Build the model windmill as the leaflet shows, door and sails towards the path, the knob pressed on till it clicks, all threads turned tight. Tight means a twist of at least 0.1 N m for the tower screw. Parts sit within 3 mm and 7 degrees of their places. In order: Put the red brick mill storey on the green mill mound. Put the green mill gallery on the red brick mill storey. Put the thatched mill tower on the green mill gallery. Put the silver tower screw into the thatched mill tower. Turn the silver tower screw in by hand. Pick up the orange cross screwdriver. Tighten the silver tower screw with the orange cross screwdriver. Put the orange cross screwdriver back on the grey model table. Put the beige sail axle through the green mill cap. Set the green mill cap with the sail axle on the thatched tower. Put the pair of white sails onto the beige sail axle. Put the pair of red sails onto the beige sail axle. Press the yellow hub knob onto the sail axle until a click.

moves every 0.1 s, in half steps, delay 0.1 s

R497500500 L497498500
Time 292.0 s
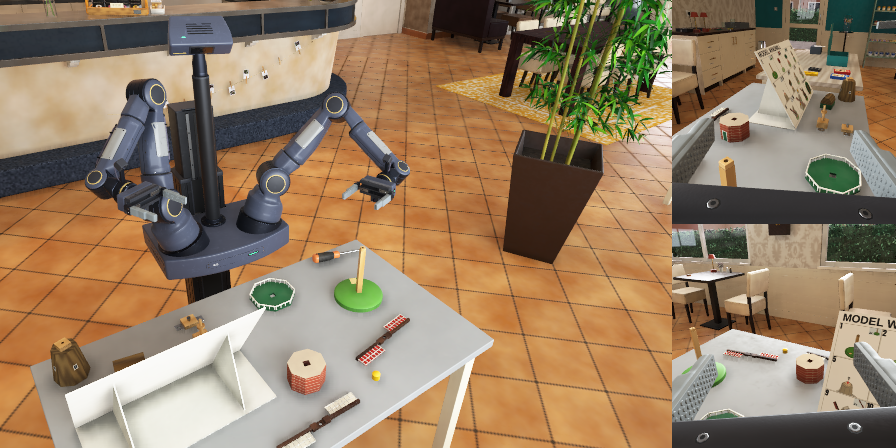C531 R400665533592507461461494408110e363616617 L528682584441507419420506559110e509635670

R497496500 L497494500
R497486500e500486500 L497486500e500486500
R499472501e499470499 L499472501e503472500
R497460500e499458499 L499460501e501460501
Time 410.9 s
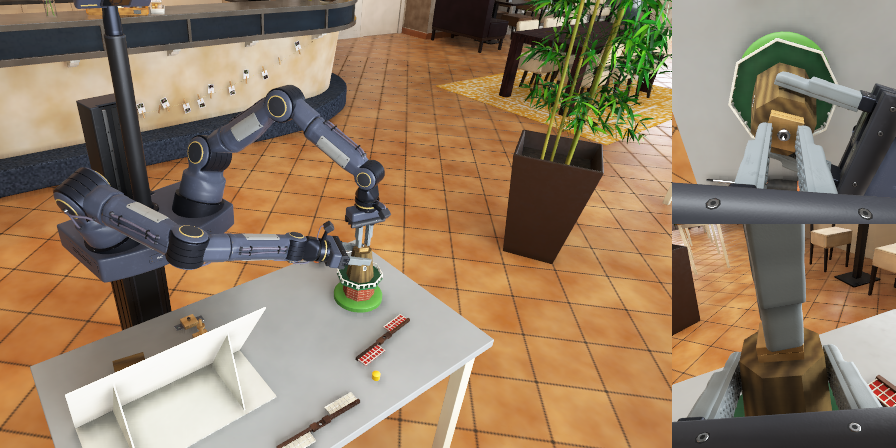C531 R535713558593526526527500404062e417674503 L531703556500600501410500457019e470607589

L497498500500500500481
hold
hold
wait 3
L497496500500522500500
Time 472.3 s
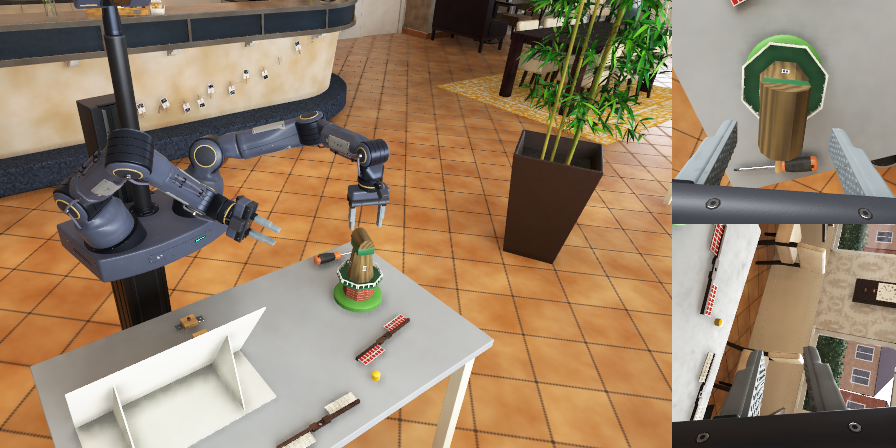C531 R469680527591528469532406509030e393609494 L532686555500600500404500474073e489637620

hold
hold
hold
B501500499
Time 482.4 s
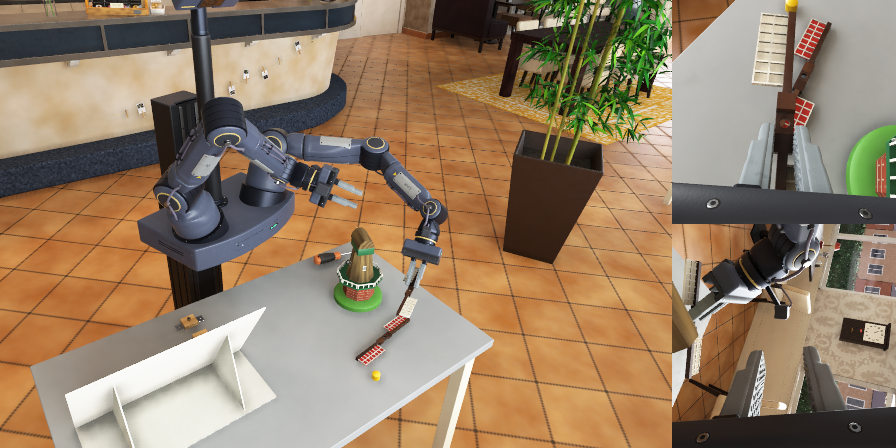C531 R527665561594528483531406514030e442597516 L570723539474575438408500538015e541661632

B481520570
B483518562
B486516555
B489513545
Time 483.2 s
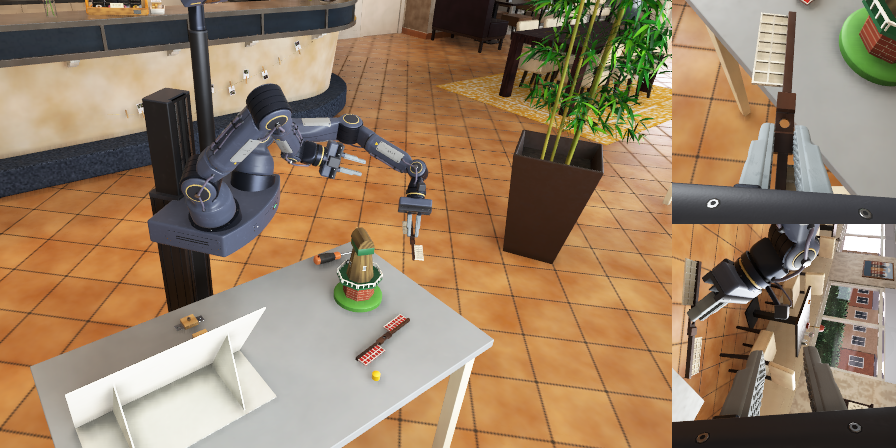C531 R531665611595528511525406522030e464597546 L578723603494575434400500510015e521661687

hold
hold
hold
hold
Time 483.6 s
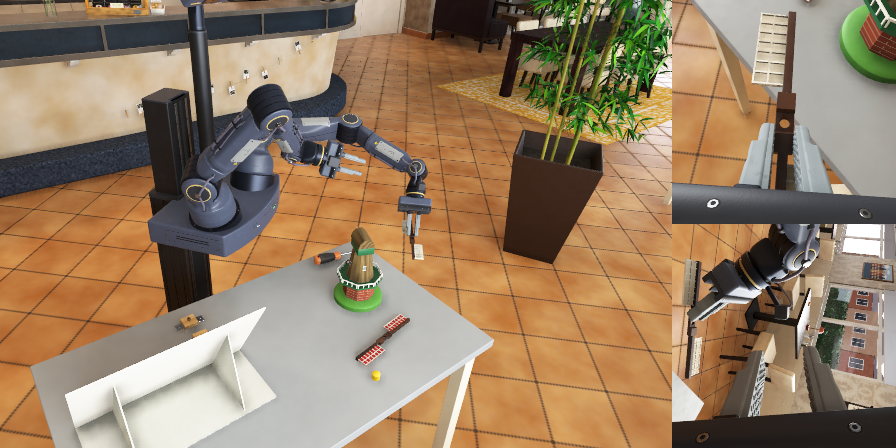C531 R531665611595528512525406522030e464597547 L578723603494575434400500509015e520661688

R498502487507512504540
R501508473518526510540
R502512460530542515540
R501516450536552518540
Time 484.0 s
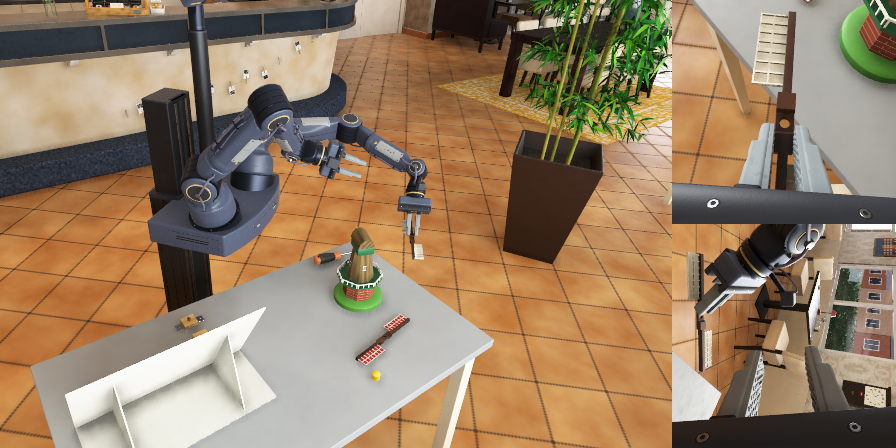C531 R532666608595532502532406510040e464597547 L578723603494575434400500509015e520661688

R501518445538556518533
R501520445541558518500
R501520445544562515500
R499520446543562514500e517520488
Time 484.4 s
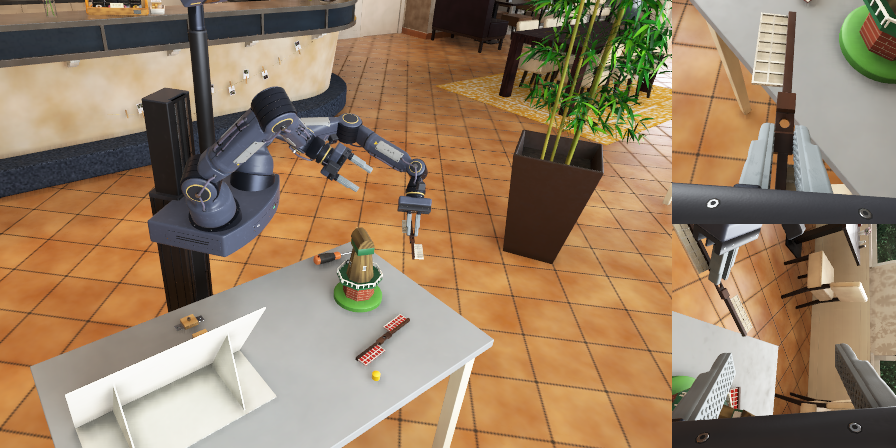C531 R532670596584548475539414466081e466599547 L578723603494575434400500509015e520661688

R497520449541562512500
R497520446541564509500
R497518449540564508500
R497520449540564508500
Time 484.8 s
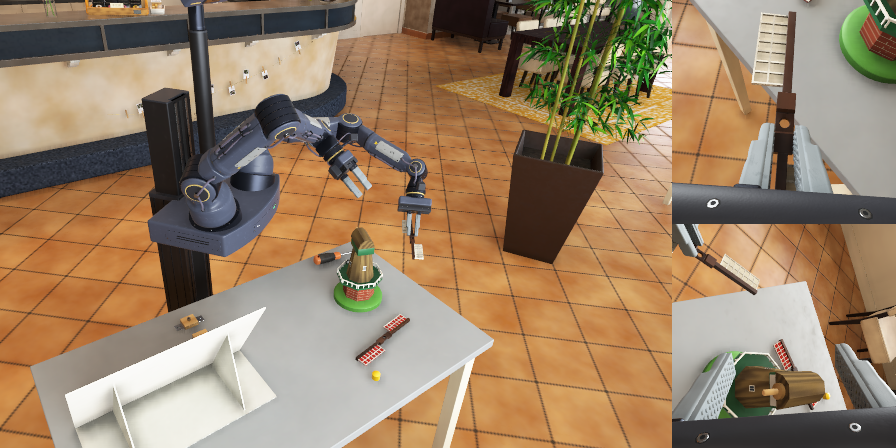C531 R532675585564565458520434428081e469602545 L578723603494575434400500509015e520661688

R497520449541566507500
R497520452542566505500e504522467
R497518455541566504500e502524463
R495518453540568505500
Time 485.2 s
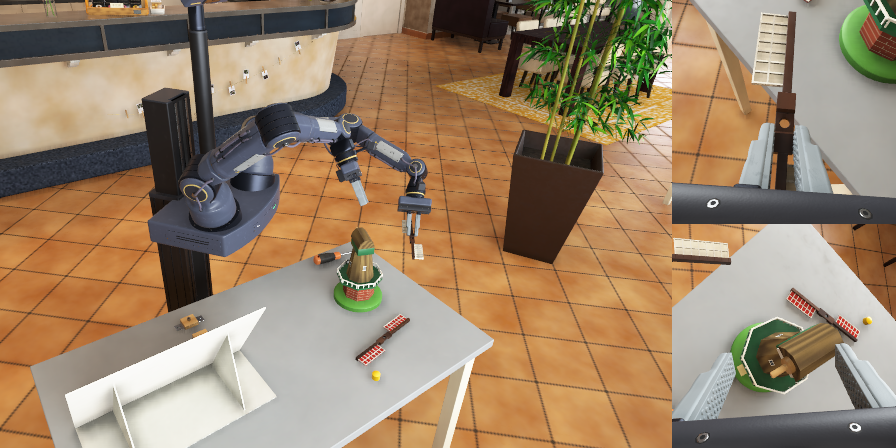C531 R532679575538581456481460410081e470606539 L578723603494575434400500509015e520661688

R497518455540568505500
R498518456538568504500
R500518458538566504500
R501518459538568504500
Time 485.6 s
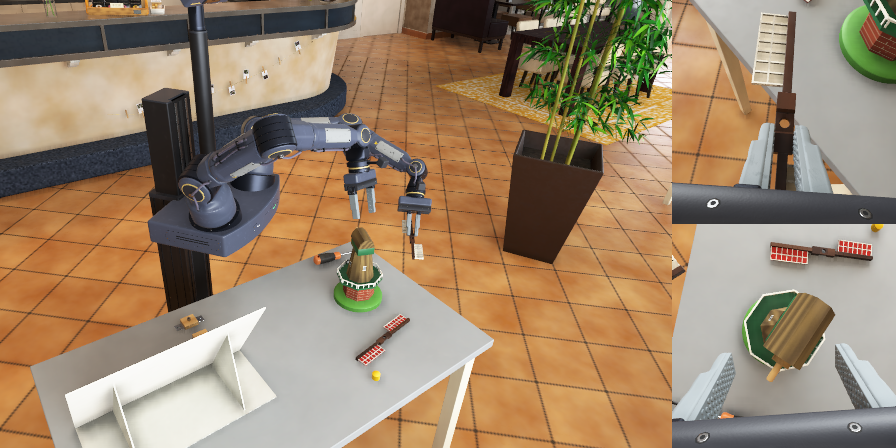C531 R532684565515594469438484423081e469610531 L578723603494575434400500509015e520661688

R501516459538570504500
R502516460538568504500e487530453
R501512467533554504500
R500508477523538503500
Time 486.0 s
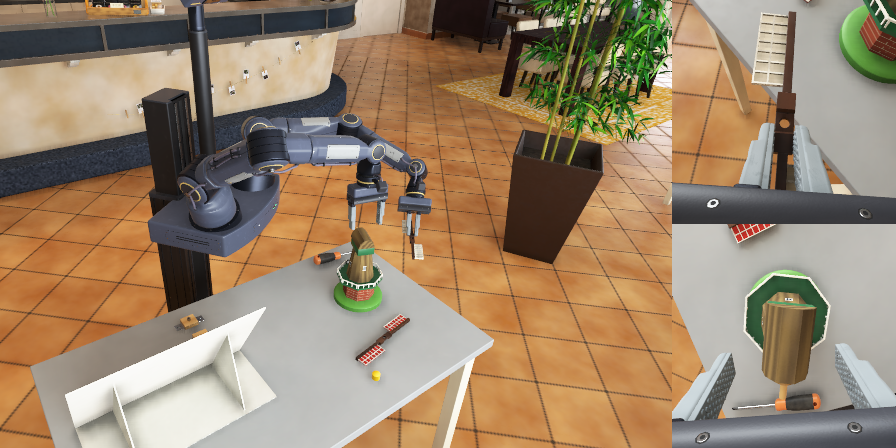C531 R533687557502600493408499461081e466614522 L578723603494575434400500509015e520661688

R498504490510518501500 L497498500
R497500497503506500500
hold
hold
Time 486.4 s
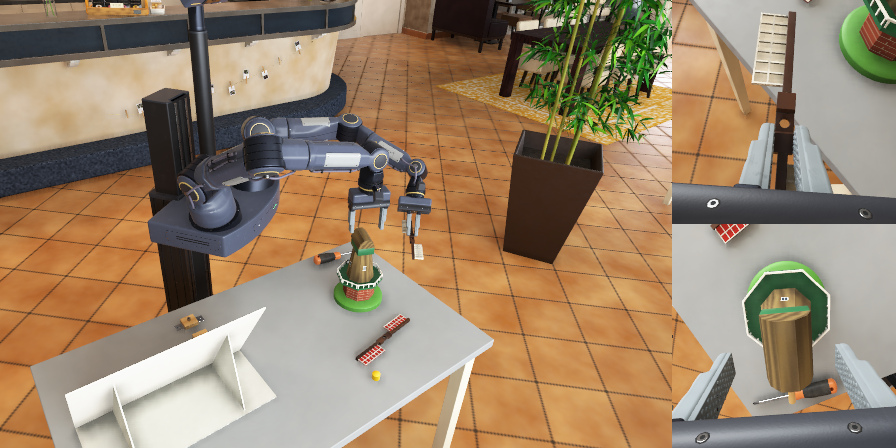C531 R533688555501600500404501473081e464616518 L578723603494575434400500509015e520661689

hold
hold
R499500501
R500500503
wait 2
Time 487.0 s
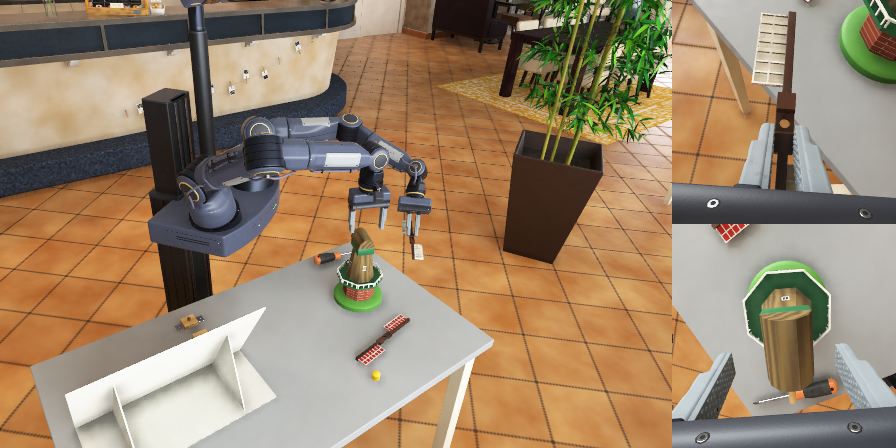C531 R533688555501600500404501473081e464616519 L578723603494575434400500509015e520661688

hold
R496510499
R494522500
R494538500
R496548501501500501500
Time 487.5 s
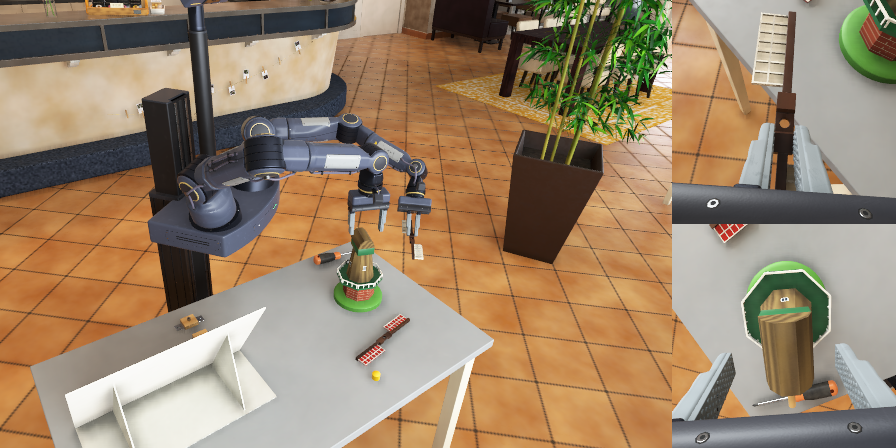C531 R533691555501600500404500473081e464617518 L578723603494575434400500509015e520661688

R496552501
R494550500500502500500
R494538500
R494528500
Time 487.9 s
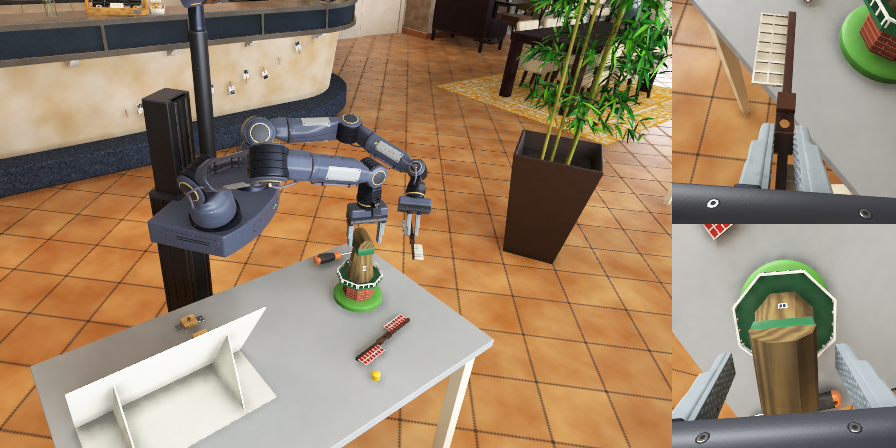C531 R532702555500600500404500473081e467621517 L578723603494575434400500509015e520661688

R496514499
hold
R499498501
hold
R499498501500500500460
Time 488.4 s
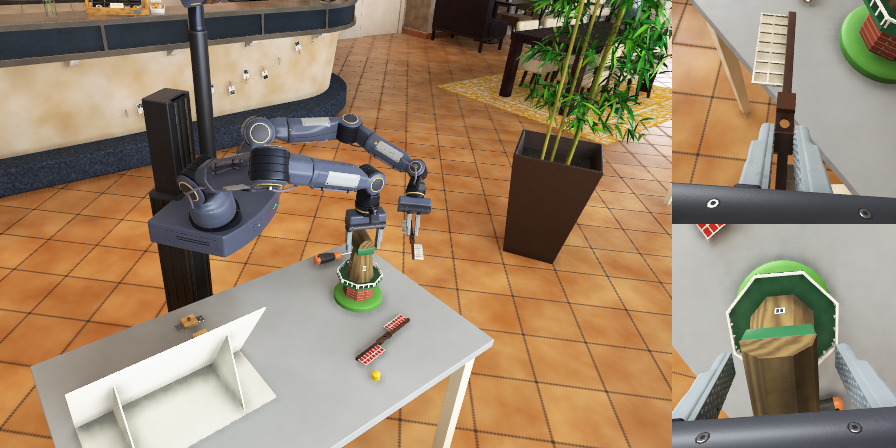C531 R532706555500600500404500474081e467623517 L578723603494575434400500509015e520661689

R497498500500500500460
R497500500500500500460
R499500499500500500460
R499498499500500500460
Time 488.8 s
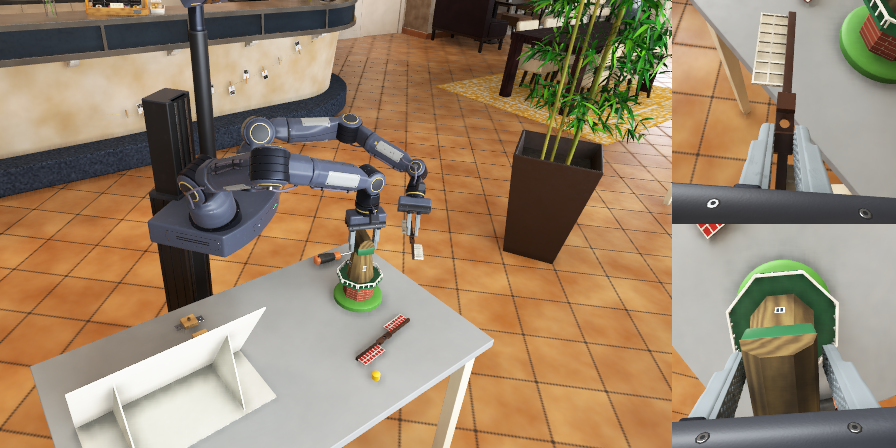C531 R532706555500600500404500474054e467623517 L578723603494575434400500509015e520661688

R497498500500500500490
R497498500500500500490
R497498500500500500490
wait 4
L489492497507512490500
L479486493515528479500
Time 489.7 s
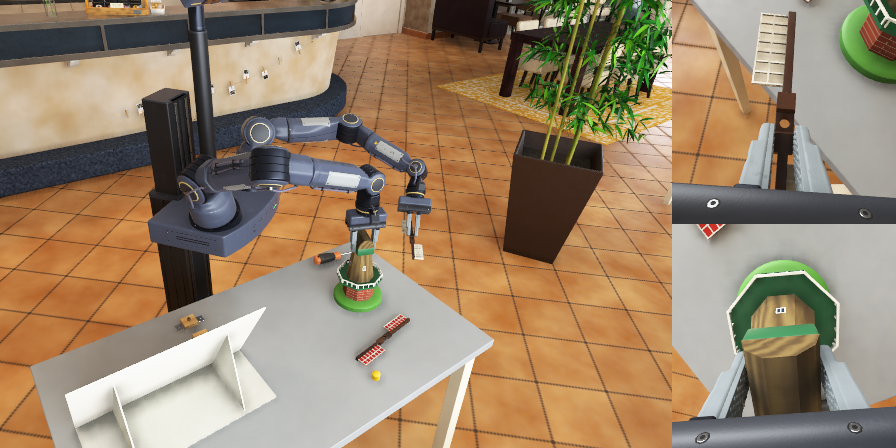C531 R532706555500600500404500474051e467623517 L578723603494575434400500509015e520661689

L469476489524544467500
L463472489529556459500
L462468488531562454500
L462468488529562453500
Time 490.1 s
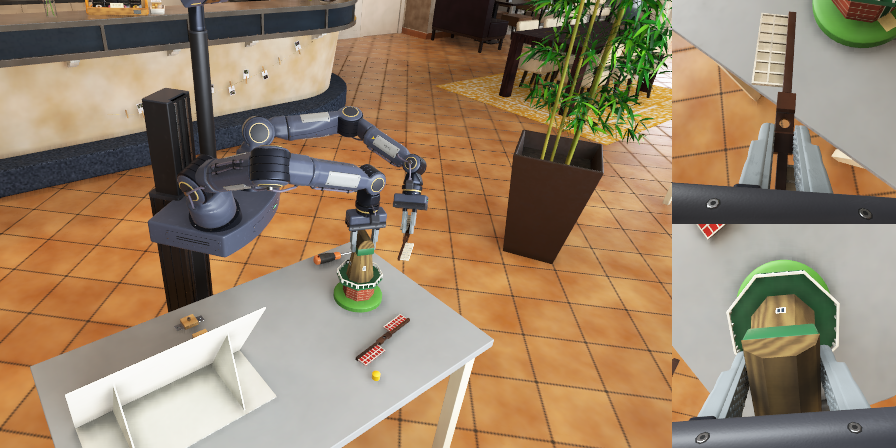C531 R532706555500600500404500474051e467623517 L572719601494585448410518540015e521651686

L463466486531564452500
L463464486531566452500
L464464485528564454500
L466464483526564453500
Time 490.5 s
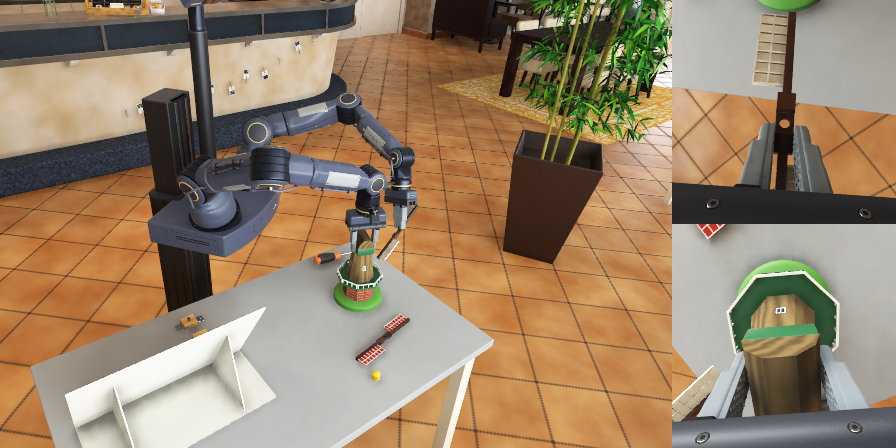C531 R532706555500600500404500474051e467623517 L565712598507595469450531581015e519638681

L464464482528566452500
L464462482528566452500
L467462482525564452500
L466462478523564450500
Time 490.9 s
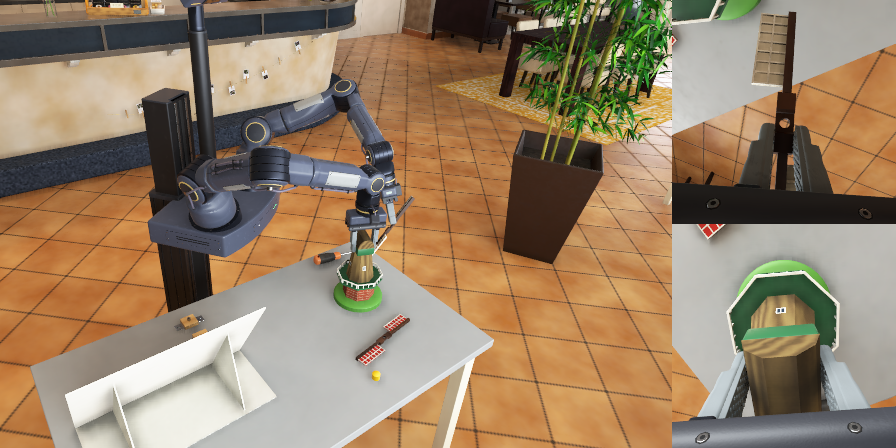C531 R532706555500600500404500474051e467623517 L558705595529593479504521598015e515625677

L464462476523562450500
L464464476523562450500
L463466478523562450500
L460466475522562449500
